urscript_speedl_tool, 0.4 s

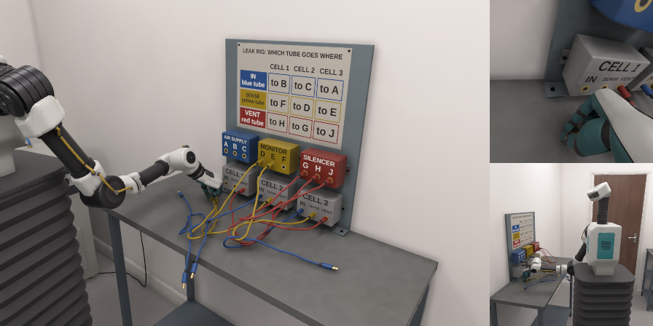R -123 621 1275, -7 96 27, 97 0 25, 0, tips 16 38 125, 17 53 126, 7 44 73, -10 40 65, -21 39 59. Base. Camera 636, 0 36 93, 100 -1 0

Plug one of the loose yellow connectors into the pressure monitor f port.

speedl(in_tool([0.002, -0.013, 0.000, 0.02, 0.00, -0.05]), a=5)
rq_move(255)
set_thumb([0.000, 0.004, -0.001])
set_index([0.000, -0.003, 0.000])
set_middle([0.000, 0.000, -0.006])
set_ring([0.000, 0.003, -0.003])
set_little([0.002, 0.003, -0.005])
set_base([0.000, 0.000, 0.000])
